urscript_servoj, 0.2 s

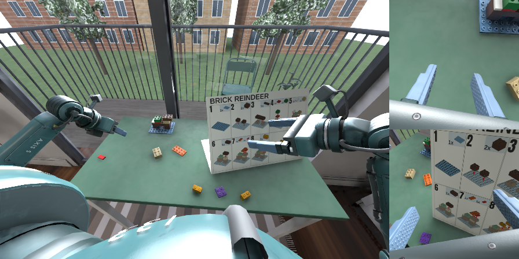R joints 33 32 -15 132 -113 87 -3, 425 -93 227, 45 69 -56, 86 -52 5, 110. L joints -15 61 28 119 -117 82 14, 411 454 103, 49 -1 -87, 1 -100 1, 51. Torso joints 288. Base. Camera 110 23 483, 72 21 -67, 28 -96 0
servoj([0.5843, 0.5498, -0.2560, 2.3116, -1.9735, 1.5103, -0.0567]) # right
rq_move(0) # right
servoj([-0.2666, 1.0711, 0.4800, 2.0687, -2.0458, 1.4372, 0.2393]) # left
rq_move(136) # left
set_torso([0.288])
set_base([0.000, 0.000, 0.0000])

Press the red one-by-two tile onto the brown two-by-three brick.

servoj([0.5830, 0.5501, -0.2572, 2.3121, -1.9759, 1.5096, -0.0569]) # right
servoj([-0.4307, 0.9701, 0.7107, 2.0552, -1.9986, 1.5077, 0.0353]) # left
set_base([0.000, 0.000, 0.0002])
